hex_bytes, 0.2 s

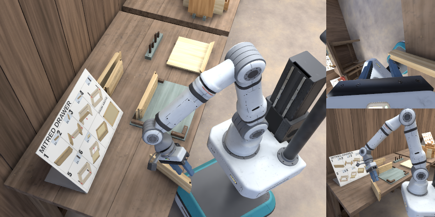R 114 1123 528, 54 80 -27, -71 60 36, 46. Base. Camera 1303, 2 81 59, 100 -3 0

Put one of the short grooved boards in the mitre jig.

79E8D08056F3976A48948800800800
